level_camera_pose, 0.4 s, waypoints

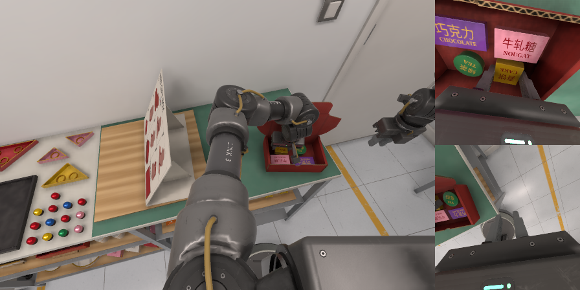R 524 605 389, 0 99 11, 100 0 -2, 24. L 241 740 458, 3 97 26, -99 0 12, 50. Base. Camera 766, -3 84 54, 100 3 0
R631651347500599511600500498024 L560685365503597526401500512050 B500500500

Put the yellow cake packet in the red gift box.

L560686364503596526401500512057
